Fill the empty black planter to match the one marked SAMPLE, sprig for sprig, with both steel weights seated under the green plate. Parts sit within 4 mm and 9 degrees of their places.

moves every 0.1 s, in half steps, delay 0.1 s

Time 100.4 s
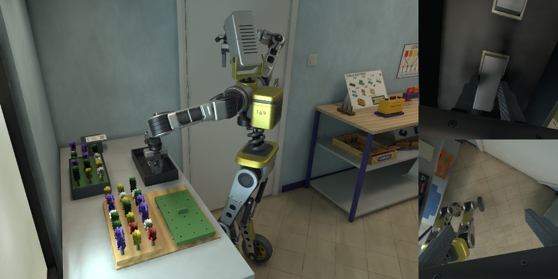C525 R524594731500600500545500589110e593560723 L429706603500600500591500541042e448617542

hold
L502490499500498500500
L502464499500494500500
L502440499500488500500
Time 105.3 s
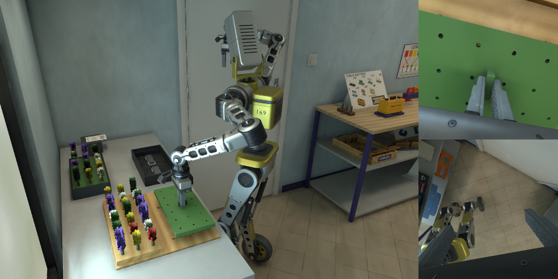C525 R525594731500600500545500589110e593560723 L469689514500600500459500591011e534608502

L465460577e446500489
L457486592501500497500e421512484
L455496598e405514488
L455500598501500497500e395512495
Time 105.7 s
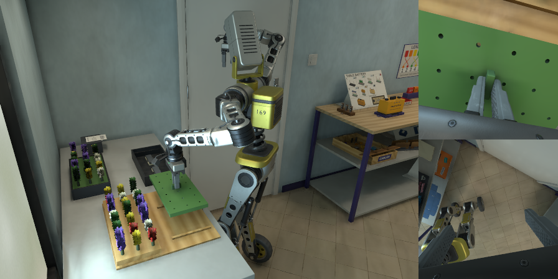C525 R524594731500600500545500589110e593560723 L461681532501600500459501591011e524607500

L455500599
L455498598
L455498598
L455500598501500497500
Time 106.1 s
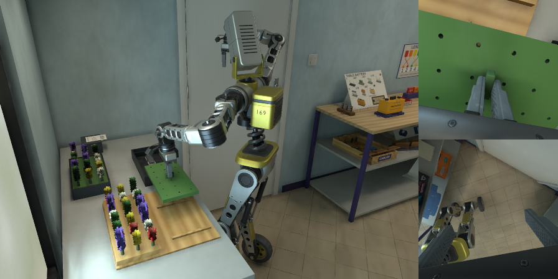C525 R524594731500600500545500589110e593560723 L451681554503600500459501591011e499609501

L455500599
L455498599
L455498598500500500500
L455498598501500497500
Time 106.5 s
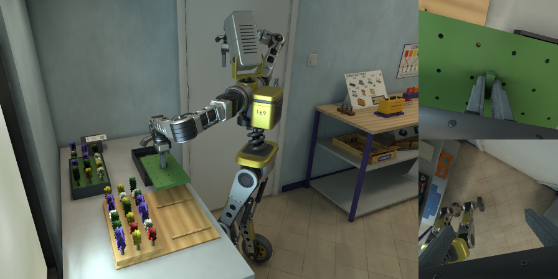C525 R524594731500600500545500589110e593560723 L441681576504600500459502591011e474609511

L457498597e415498581
L457500597e426496586
L456500595500502500500e434496587
L462504582
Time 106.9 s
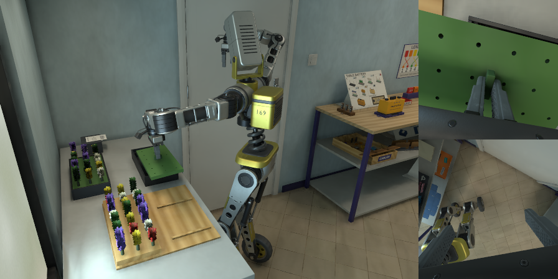C525 R524594731500600500545500589110e593560723 L432682597506600500459503591011e455609529

L475514557502500499500
L487518530
L495510510500500500500
hold
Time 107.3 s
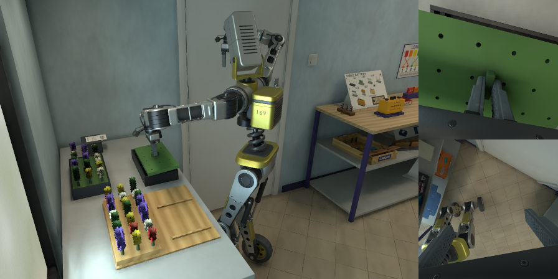C525 R524594731500600500545500589110e593560723 L427684608507600500459503591011e447610543

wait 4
L499500498
hold
hold
hold
L494502515
